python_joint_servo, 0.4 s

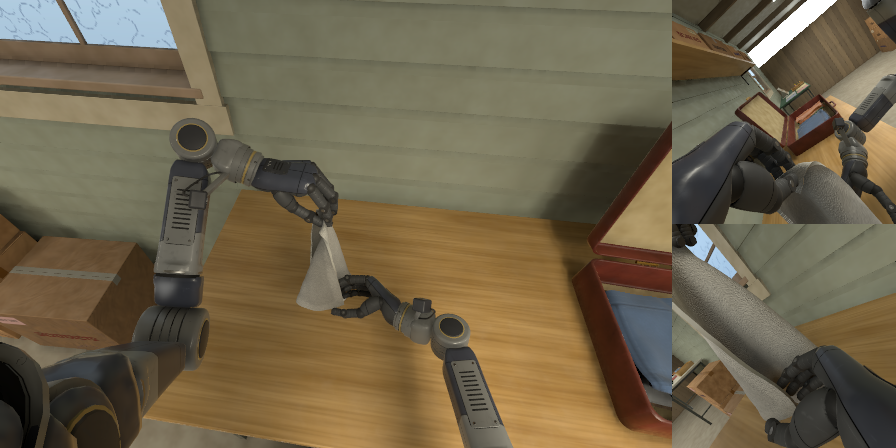R joints 12 1 -22 77 84 -54 -15, 428 60 955, -22 94 -26, 97 23 0, 35, tips 15 22 124, 21 73 125, 4 72 125, -12 73 122, -27 75 109. L joints 22 42 -15 83 85 -106 -59, 476 94 1160, -1 -50 -86, 0 86 -50, 0, tips 20 -44 122, 23 -59 126, 4 -57 125, -13 -52 121, -27 -54 109. Torso joints 717. Base. Head 9 49. Camera 111 12 1575, 65 10 -75, 15 -99 0
right.servo_j([0.215, 0.026, -0.388, 1.345, 1.468, -0.942, -0.267])
right.gripper.move(0.035)
right.move_thumb(0.015, 0.022, 0.124)
right.move_index(0.021, 0.073, 0.125)
right.move_middle(0.004, 0.072, 0.125)
right.move_ring(-0.012, 0.073, 0.122)
right.move_little(-0.027, 0.075, 0.109)
left.servo_j([0.381, 0.736, -0.266, 1.445, 1.481, -1.846, -1.035])
left.gripper.move(0.000)
left.move_thumb(0.020, -0.044, 0.122)
left.move_index(0.023, -0.059, 0.126)
left.move_middle(0.004, -0.057, 0.125)
left.move_ring(-0.013, -0.052, 0.121)
left.move_little(-0.027, -0.054, 0.109)
torso.move(0.717)
base.move(0.000, 0.000, 0.000)
head.move(0.151, 0.852)

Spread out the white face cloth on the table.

left.move_thumb(0.018, -0.065, 0.111)
left.move_index(0.020, -0.041, 0.119)
left.move_middle(0.004, -0.051, 0.122)
head.move(0.152, 0.855)
